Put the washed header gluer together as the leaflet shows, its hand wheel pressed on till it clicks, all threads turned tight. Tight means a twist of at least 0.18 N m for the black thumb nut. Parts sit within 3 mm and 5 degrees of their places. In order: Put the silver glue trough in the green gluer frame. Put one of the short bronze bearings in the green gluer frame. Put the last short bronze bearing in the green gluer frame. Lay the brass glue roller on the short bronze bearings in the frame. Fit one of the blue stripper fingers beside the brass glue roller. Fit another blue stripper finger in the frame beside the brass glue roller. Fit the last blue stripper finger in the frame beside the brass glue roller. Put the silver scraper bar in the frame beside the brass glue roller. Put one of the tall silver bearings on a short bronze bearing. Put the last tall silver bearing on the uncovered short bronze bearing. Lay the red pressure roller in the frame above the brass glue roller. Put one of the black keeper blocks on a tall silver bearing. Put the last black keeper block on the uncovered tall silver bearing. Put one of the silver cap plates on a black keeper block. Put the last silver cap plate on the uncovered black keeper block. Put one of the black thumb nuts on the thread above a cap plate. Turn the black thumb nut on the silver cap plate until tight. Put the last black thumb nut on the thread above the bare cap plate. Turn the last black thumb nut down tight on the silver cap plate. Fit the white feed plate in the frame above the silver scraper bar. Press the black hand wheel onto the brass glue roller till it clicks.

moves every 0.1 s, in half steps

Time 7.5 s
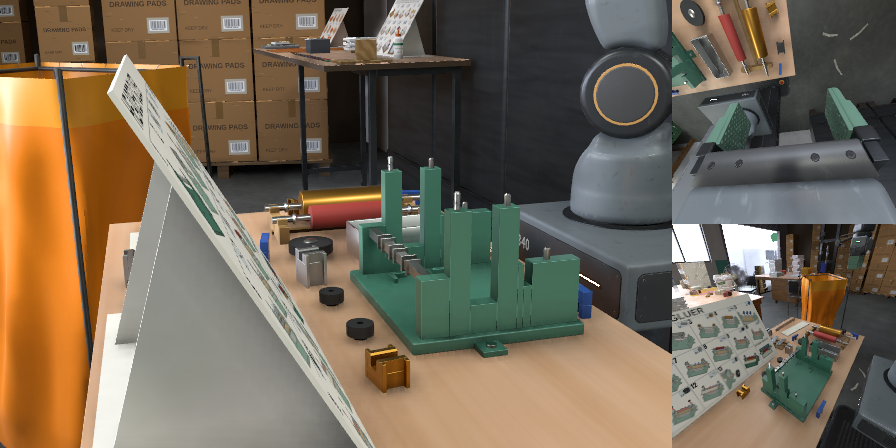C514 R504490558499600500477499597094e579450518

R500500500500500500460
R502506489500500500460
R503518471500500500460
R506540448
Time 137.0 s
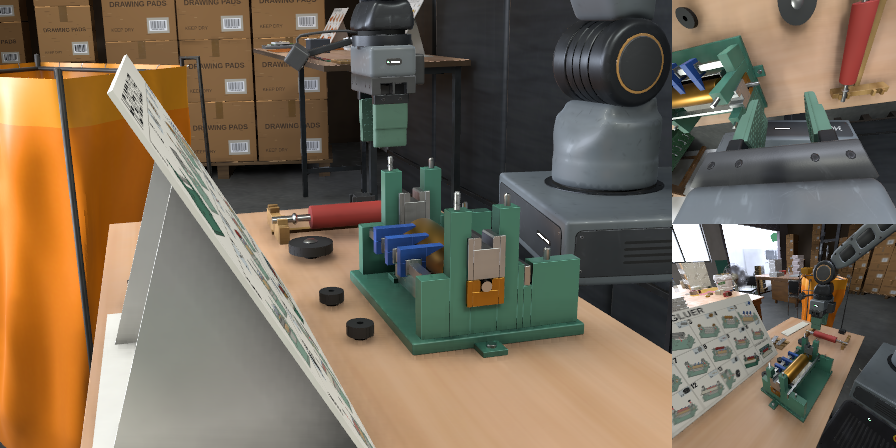C514 R512539492500600498478501598048e578441516

R468550615502500500500
R471558606
R476564589
R484560561
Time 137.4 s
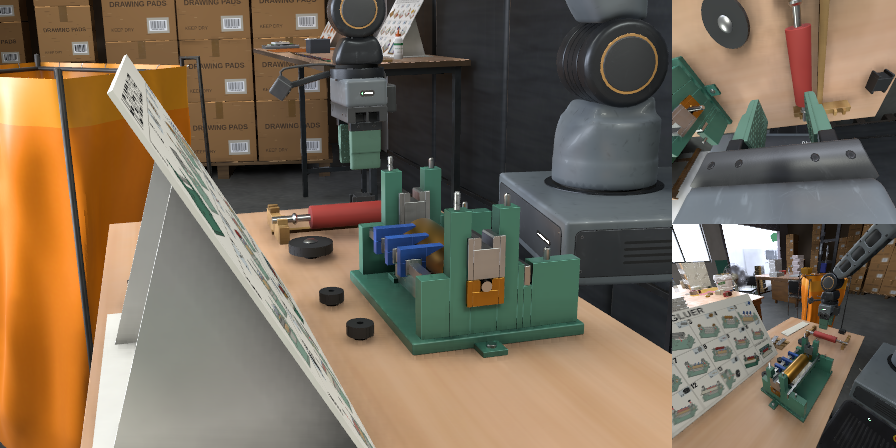C514 R506551514500600499478501598048e568443519

R491550532
R496530513
R499512504500502500500
hold
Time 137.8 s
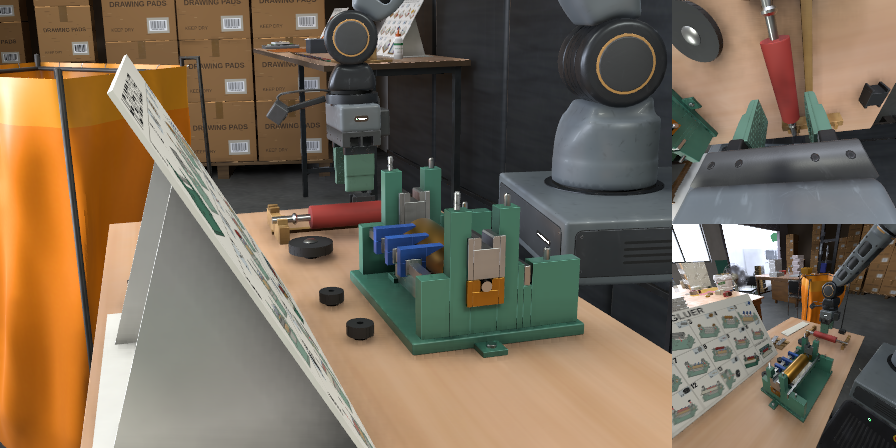C514 R504558518500600499479501598048e562446520

hold
hold
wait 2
R496516501502498502500
R494532503
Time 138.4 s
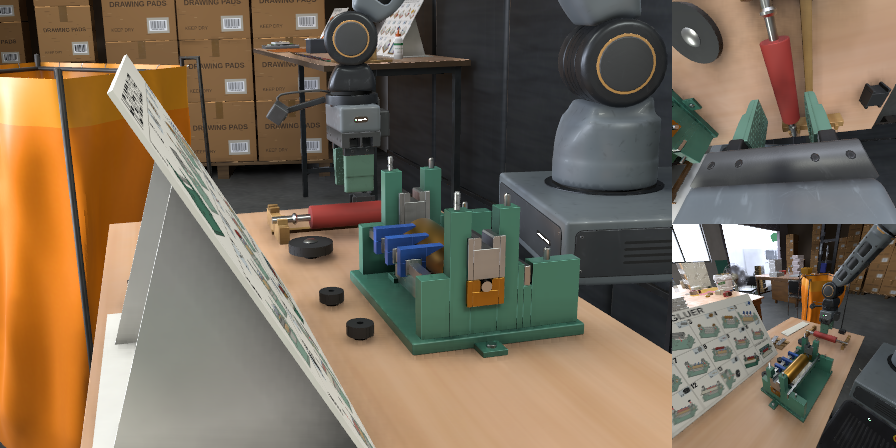C514 R504559518499600500479500598048e561446520

R496546503500500502500
R498548500
R500540500
R500526500
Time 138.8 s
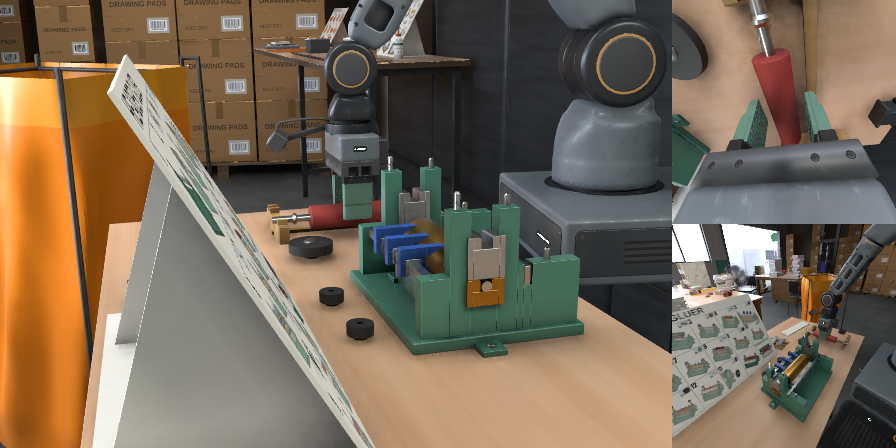C514 R503568519499600500479500598048e553450520

R500512500
R500504500
hold
R500500500500500500472
hold
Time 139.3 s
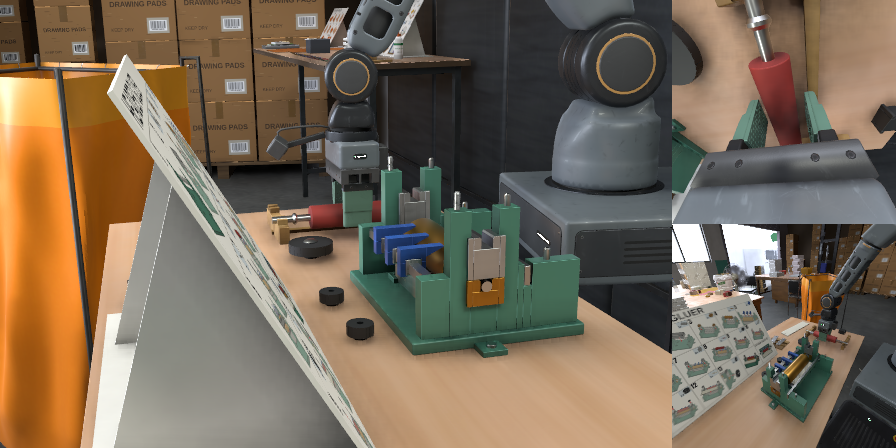C514 R503570519499600500479500598048e552450520

hold
hold
hold
hold
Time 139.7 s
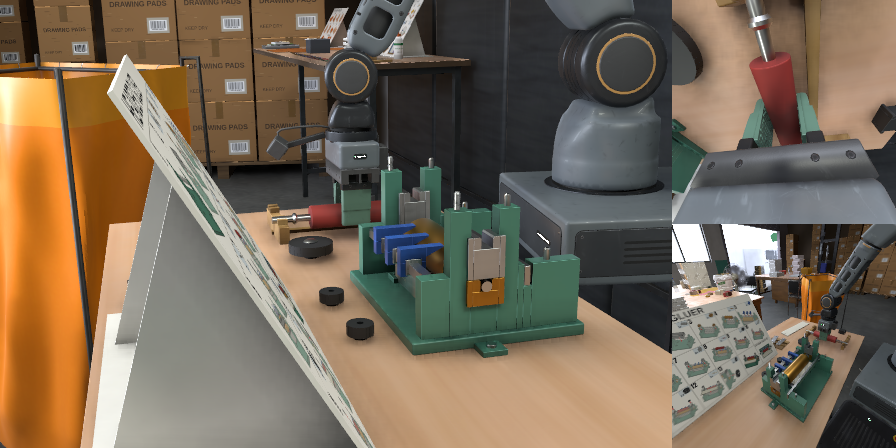C514 R503570519499600500479500598031e552450520

hold
hold
R500478500
R500454498500502500500
R504428489500514500500
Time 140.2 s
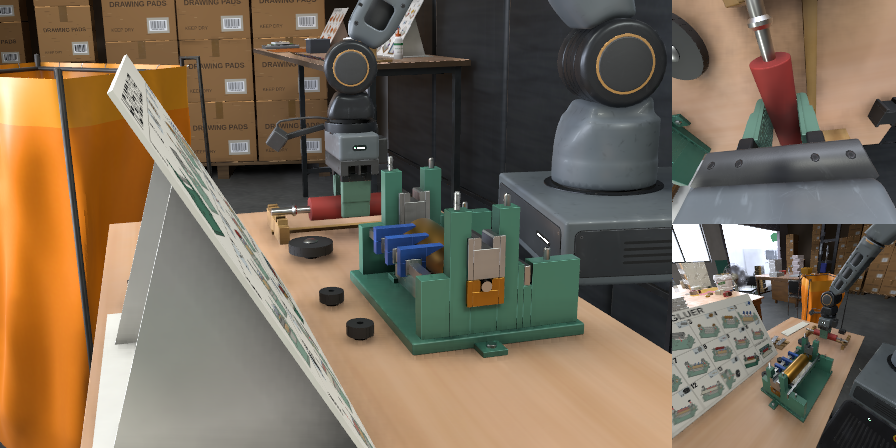C514 R503565518499600500479500598031e556448520

R508412472500528500500
R514408447500544498500
R520412422500554498500
R527424404500562498500
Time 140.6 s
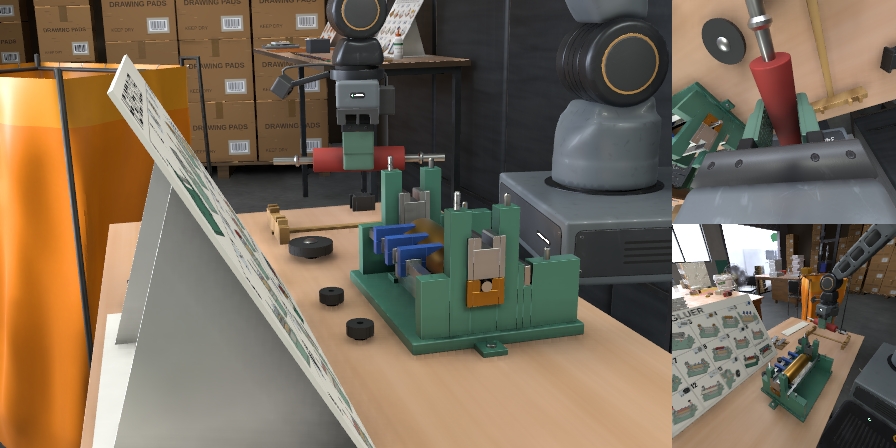C514 R506547508499600500508500600031e571443518

R529434394500566498500
R530446388500570500500
R532456383500570500500
R533466381498570498500
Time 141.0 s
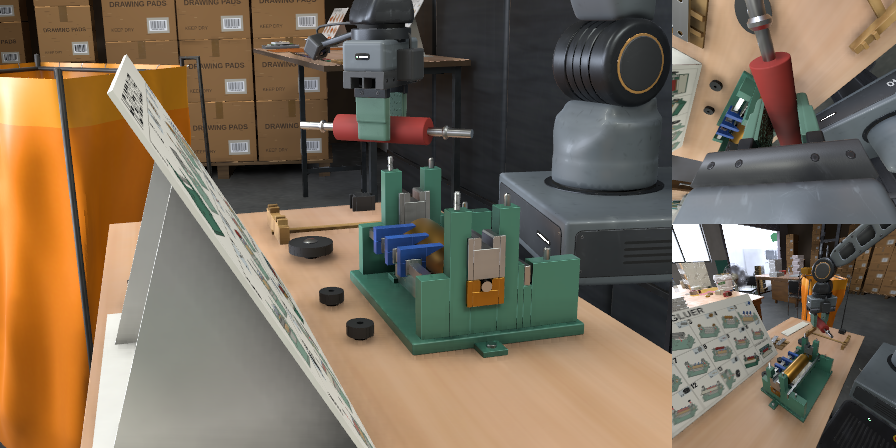C514 R513535485499600501555500584031e579441515

R533474379498570498500
R535486377498568500500
R535496377500564500500
R532514387500556500500
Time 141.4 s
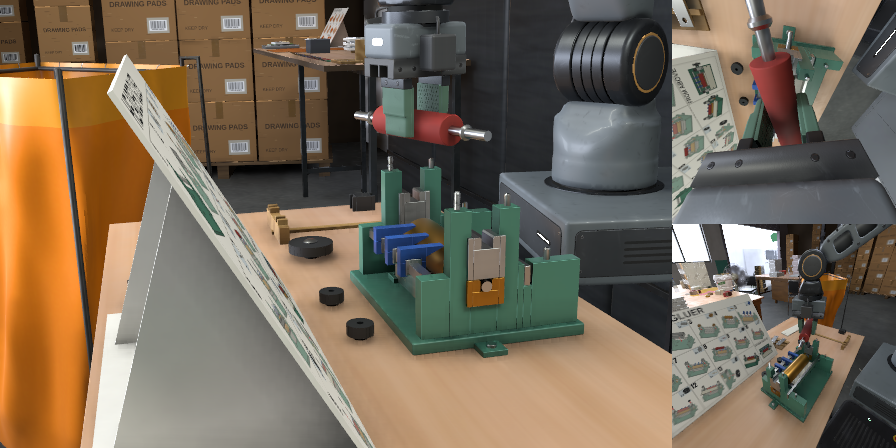C514 R521532460500600501588500547031e577442509

R527534404498546500500
R518550436498532500500
R509556466498520500500
R502554489
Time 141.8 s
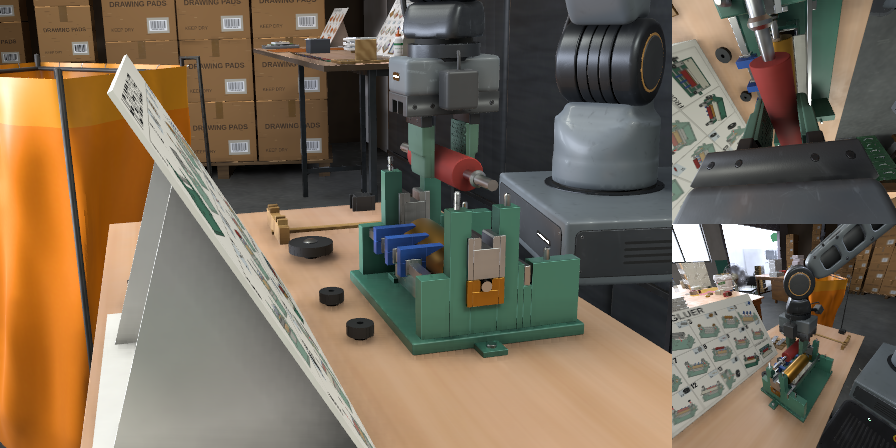C514 R525541445500600500597500524031e572445499

R500546498
R500526500
hold
hold
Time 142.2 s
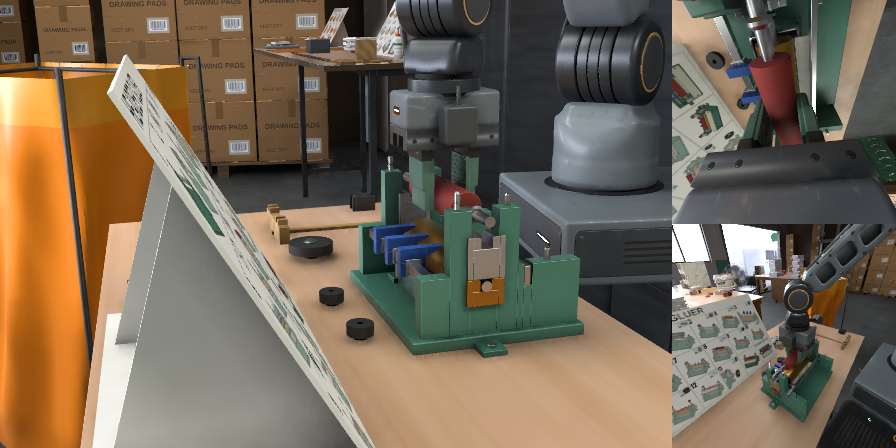C514 R525548445500600500597500523031e570447496

hold
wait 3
R500500500
R498502500
R498504500500502500500
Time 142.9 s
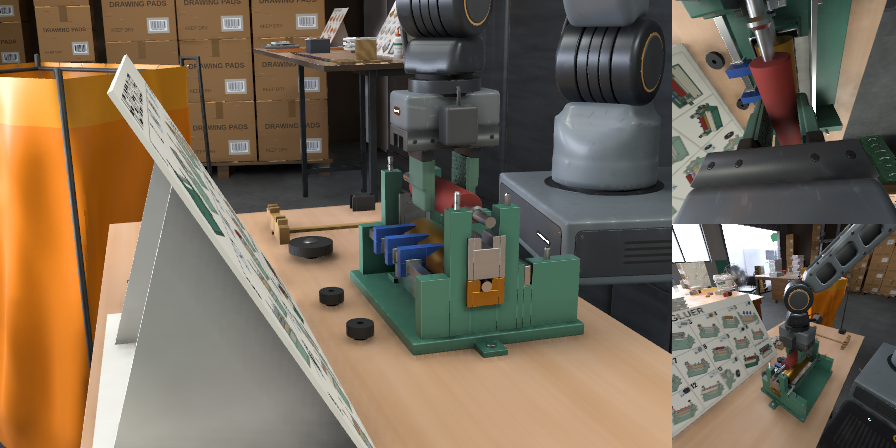C514 R525548445500600500597501523031e570447496

R498506500
R500506500
R500504500
R500504500
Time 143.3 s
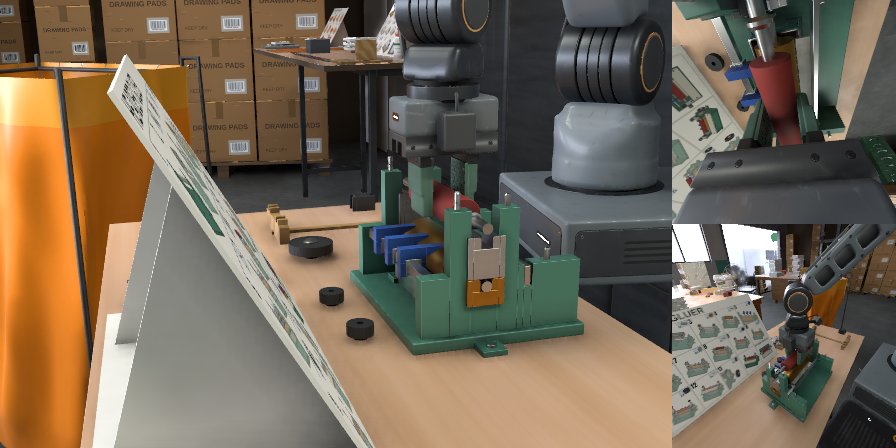C514 R525549445500600500598500522031e569447495

R500506502
R500506502
R500506500
R500508500
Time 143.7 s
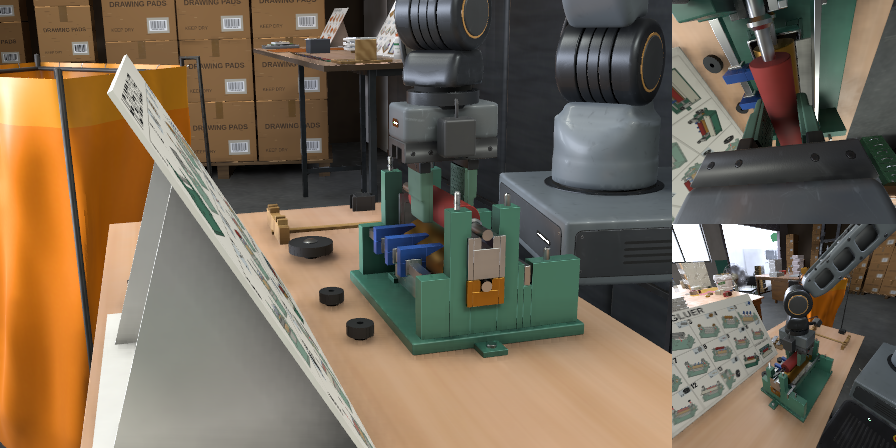C514 R525551445500600500597501522031e568448495

R500510500
hold
R500502500
hold
hold
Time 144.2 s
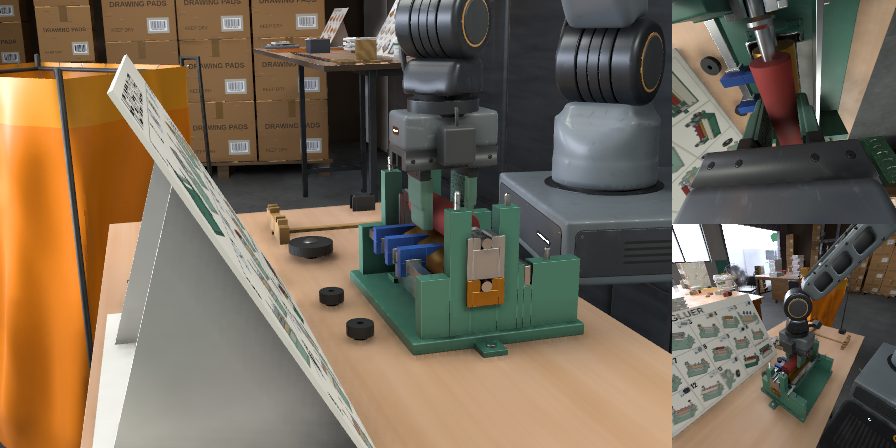C514 R525552445499600500598501522031e568448494

hold
R500500500500500500510
R500500500500500500508
hold
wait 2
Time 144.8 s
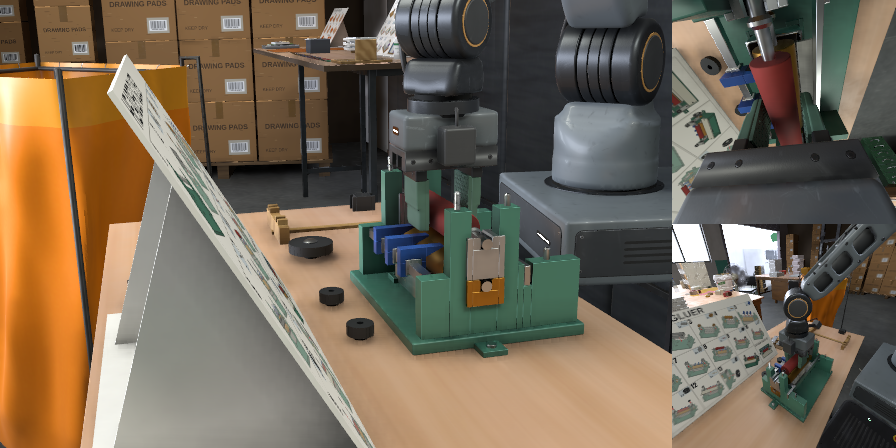C514 R525552445499600500597501522039e568448494

hold
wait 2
R500478500
R500456502500498500503
R500442510500494500500
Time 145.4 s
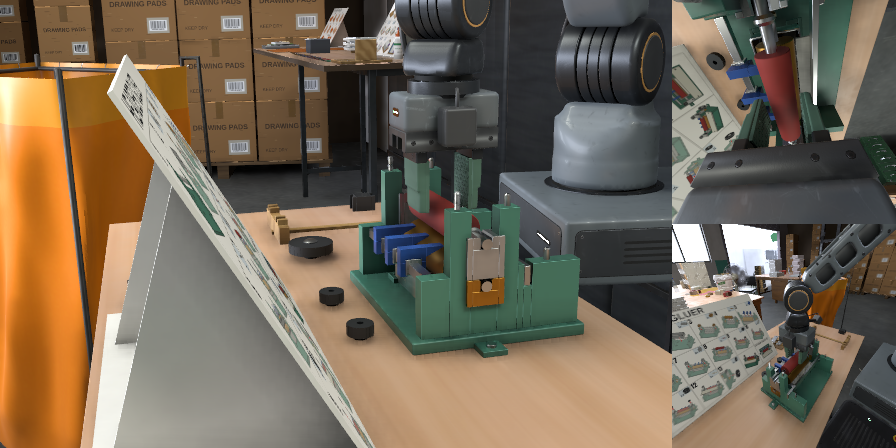C514 R525547445499600500597501523039e570447496

R498444523500490500500
R492450552500482500500
R489462583500474500500
R485476606500466500500
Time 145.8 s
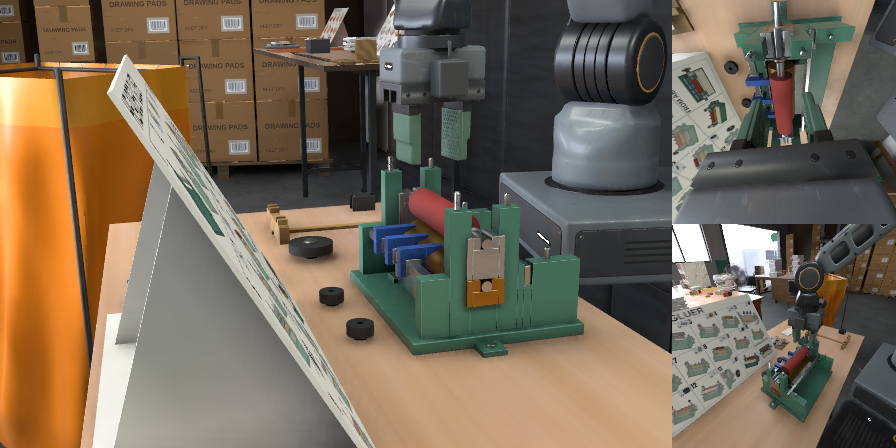C514 R523537458499600499593501538042e575443506

R484488616500460500500
R485498620500456500500
R485506620500454500500
R483510620500452500500
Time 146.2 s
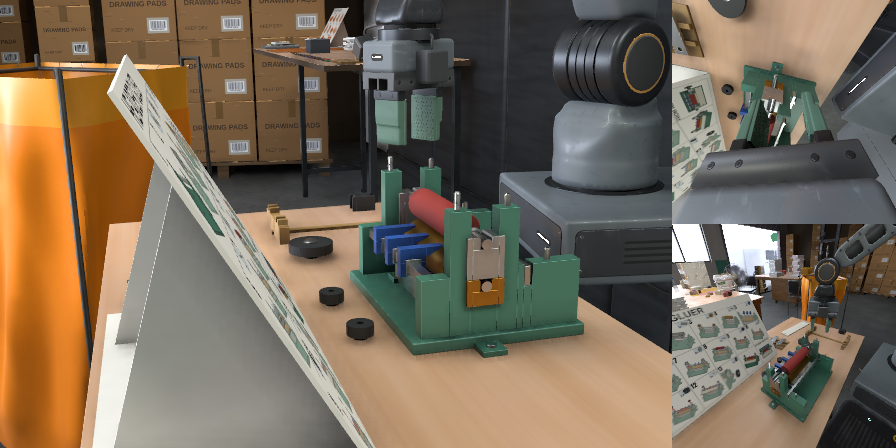C514 R519537483499600498576502565042e582440516

R483514620502450500500
R483518620502448500500
R485520618502448502500
R485524620500448502500
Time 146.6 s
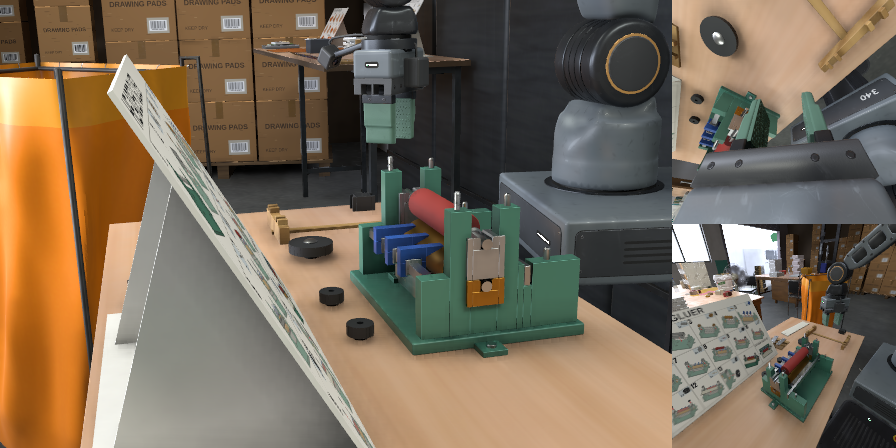C514 R516540508499600498547502588042e583440519

R483528618500448502500
R483532618502450500500
R484536616502452500500
R486542614502454500500
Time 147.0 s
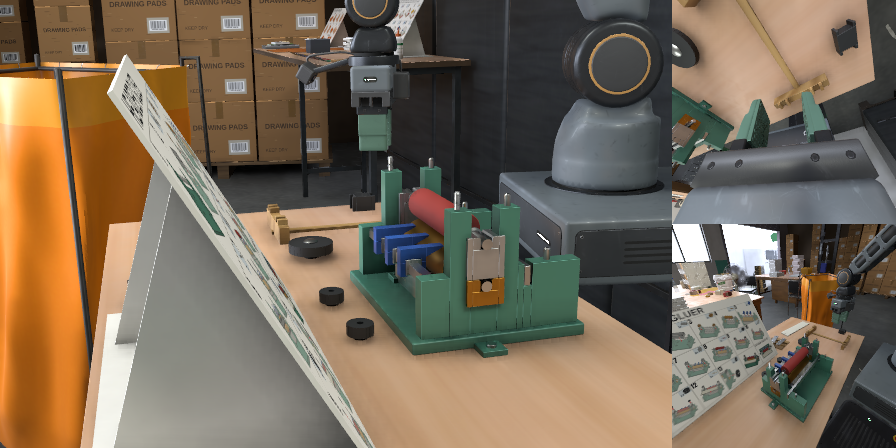C514 R512547533500600498513502599042e576441523

R483548610502458502500
R486554600502464502500
R489558583500470502500
R493554556500478500500
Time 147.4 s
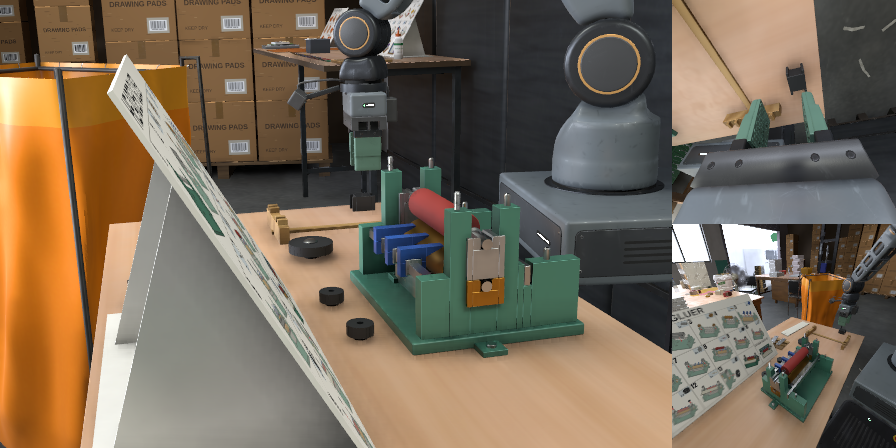C514 R509559552500600498488502599042e564445531

R495544531502486500500
R498526512
hold
R500502500
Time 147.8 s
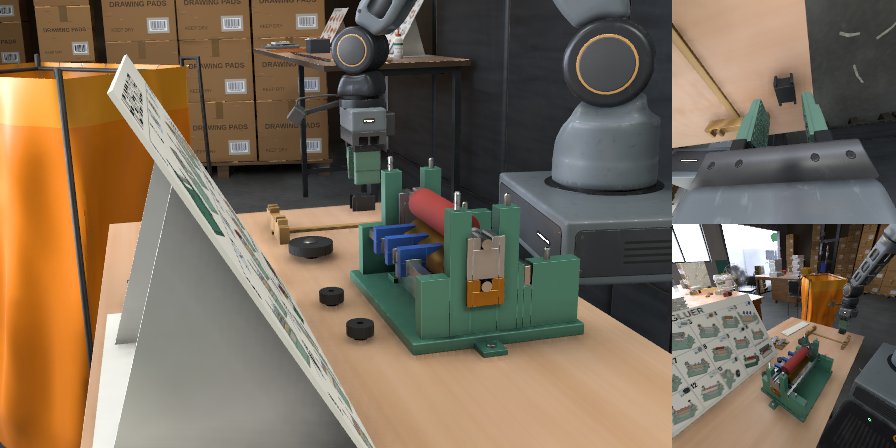C514 R509563555500600499484501599042e559448535

R500500500500498500500
hold
R500500500
hold
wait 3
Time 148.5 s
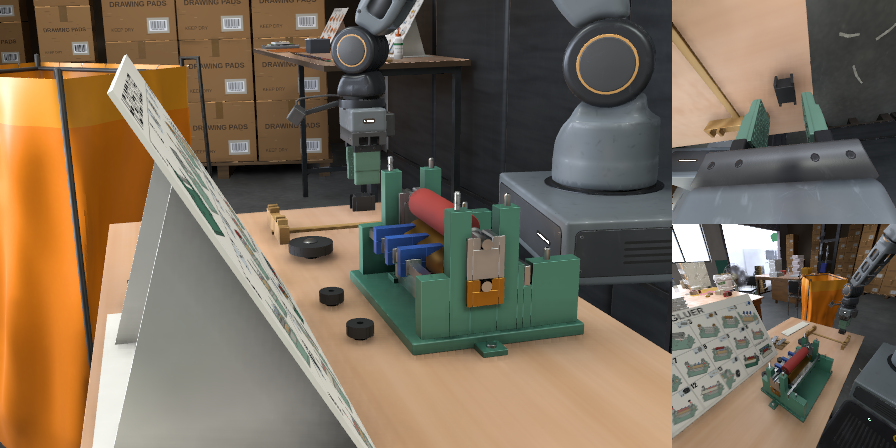C514 R509563555500600499483501598042e559448535

R498512502502500502500
R494526503
R496536503
R498538502
